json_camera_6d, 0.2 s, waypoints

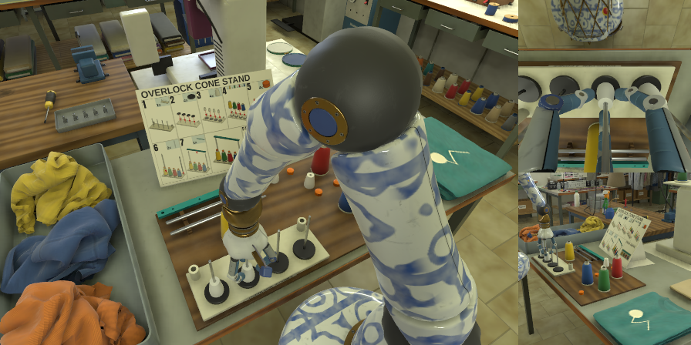R -26 213 717, 3 73 69, -100 -1 5, 34, tips 0 -25 146, 22 13 146, -22 12 146. Base. Camera 732, -1 -72 -70
{"arm": {"position": [-0.026, 0.213, 0.717], "rotation": [-0.047, 0.686, -0.726, -0.999, -0.014, 0.051], "gripper": 0.034, "thumb": [0.000, -0.025, 0.146], "index": [0.022, 0.013, 0.146], "middle": [-0.022, 0.012, 0.146]}, "base": [0.000, 0.000, 0.000]}

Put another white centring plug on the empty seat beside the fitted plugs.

{"arm": {"position": [-0.027, 0.196, 0.702], "rotation": [-0.047, 0.686, -0.726, -0.999, -0.014, 0.051], "gripper": 0.035, "thumb": [0.000, -0.026, 0.147], "index": [0.022, 0.013, 0.146], "middle": [-0.021, 0.012, 0.146]}, "base": [0.000, 0.000, 0.000]}
